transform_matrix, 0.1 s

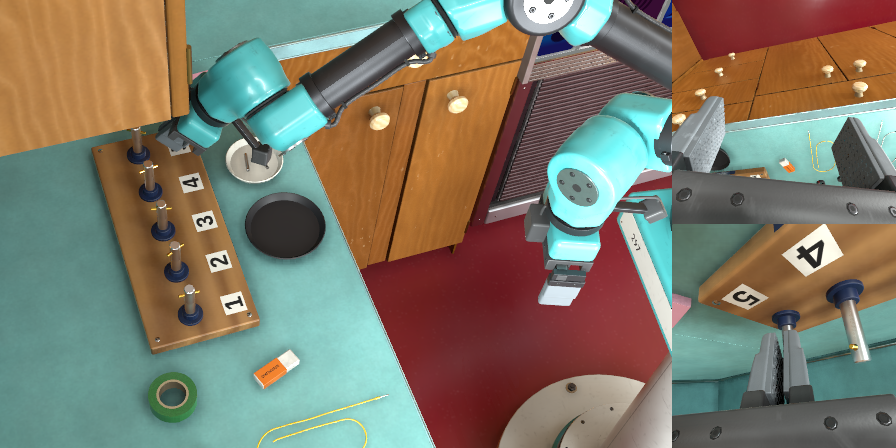R 876 -311 79, 53 -20 -82, 35 93 0, 5. L 447 39 206, 0 0 -100, 22 98 0, 94. Camera 934 669 1301, -18 -54 -82, -98 19 8
right matrix: -0.769 0.355 0.532 0.876 0.293 0.935 -0.200 -0.311 -0.568 0.003 -0.823 0.079; gripper: 0.005
left matrix: -0.976 0.216 -0.001 0.447 0.216 0.976 0.000 0.039 0.001 0.000 -1.000 0.206; gripper: 0.094

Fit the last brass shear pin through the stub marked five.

right matrix: -0.769 0.354 0.533 0.857 0.292 0.935 -0.200 -0.304 -0.569 0.002 -0.822 0.109; gripper: 0.040
left matrix: -0.976 0.216 0.000 0.447 0.216 0.976 0.000 0.039 0.000 0.000 -1.000 0.206
